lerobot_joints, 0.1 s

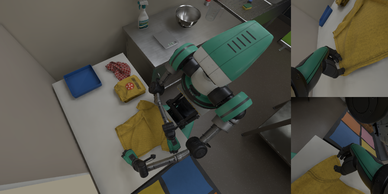R joints 42 1 -61 95 47 -78 -18, 340 186 887, -1 -4 -100, 4 100 -4, 30, tips 15 24 125, 21 69 126, 4 69 125, -12 69 121, -27 71 109. L joints 60 13 -42 43 76 -68 -83, 628 87 836, 19 -3 -98, -5 100 -3, 28, tips 15 -26 124, 21 -69 125, 4 -69 125, -12 -69 122, -28 -72 109. Torso joints 291. Base. Camera 613 160 1916, -28 -34 -90, -83 55 5
{"right_j1.pos": 42.5, "right_j2.pos": 0.6, "right_j3.pos": -60.8, "right_j4.pos": 94.8, "right_j5.pos": 46.8, "right_j6.pos": -78.0, "right_j7.pos": -17.7, "right_grip.pos": 31, "right_thumb_x.pos": 15.2, "right_thumb_y.pos": 24.3, "right_thumb_z.pos": 124.8, "right_index_x.pos": 20.9, "right_index_y.pos": 68.7, "right_index_z.pos": 125.5, "right_middle_x.pos": 3.9, "right_middle_y.pos": 68.9, "right_middle_z.pos": 125.5, "right_ring_x.pos": -12.4, "right_ring_y.pos": 69.3, "right_ring_z.pos": 121.4, "right_little_x.pos": -27.3, "right_little_y.pos": 71.3, "right_little_z.pos": 109.3, "left_j1.pos": 59.7, "left_j2.pos": 13.1, "left_j3.pos": -41.7, "left_j4.pos": 42.9, "left_j5.pos": 76.4, "left_j6.pos": -67.6, "left_j7.pos": -83.2, "left_grip.pos": 29, "left_thumb_x.pos": 15.3, "left_thumb_y.pos": -25.9, "left_thumb_z.pos": 124.4, "left_index_x.pos": 21.2, "left_index_y.pos": -68.5, "left_index_z.pos": 125.3, "left_middle_x.pos": 4.1, "left_middle_y.pos": -68.6, "left_middle_z.pos": 125.4, "left_ring_x.pos": -12.4, "left_ring_y.pos": -69.0, "left_ring_z.pos": 122.0, "left_little_x.pos": -28.0, "left_little_y.pos": -71.6, "left_little_z.pos": 109.4, "t1.pos": 290.7, "forward.pos": 0.0, "left.pos": 0.0, "turn_left.pos": 0.0}

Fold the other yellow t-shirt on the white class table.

{"right_j1.pos": 42.1, "right_j2.pos": 0.6, "right_j3.pos": -61.0, "right_j4.pos": 94.4, "right_j5.pos": 46.0, "right_j6.pos": -77.1, "right_j7.pos": -17.4, "right_grip.pos": 31, "right_thumb_x.pos": 15.1, "right_thumb_y.pos": 24.6, "right_thumb_z.pos": 124.7, "right_index_x.pos": 20.9, "right_index_y.pos": 69.2, "right_index_z.pos": 125.4, "right_middle_x.pos": 3.9, "right_middle_y.pos": 69.1, "right_middle_z.pos": 125.5, "right_ring_x.pos": -12.4, "right_ring_y.pos": 69.0, "right_ring_z.pos": 121.4, "right_little_x.pos": -27.3, "right_little_y.pos": 71.5, "right_little_z.pos": 109.4, "left_j1.pos": 60.2, "left_j2.pos": 13.1, "left_j3.pos": -41.9, "left_j4.pos": 42.8, "left_j5.pos": 76.0, "left_j6.pos": -68.5, "left_j7.pos": -82.4, "left_grip.pos": 29, "left_thumb_x.pos": 15.3, "left_thumb_y.pos": -25.5, "left_thumb_z.pos": 124.9, "left_index_x.pos": 20.9, "left_index_y.pos": -67.9, "left_index_z.pos": 125.3, "left_middle_x.pos": 4.1, "left_middle_y.pos": -68.7, "left_middle_z.pos": 125.7, "left_ring_x.pos": -12.3, "left_ring_y.pos": -69.1, "left_ring_z.pos": 122.0, "left_little_x.pos": -28.0, "left_little_y.pos": -71.8, "left_little_z.pos": 109.4, "t1.pos": 290.5, "forward.pos": 0.1, "left.pos": 0.0, "turn_left.pos": 0.0}
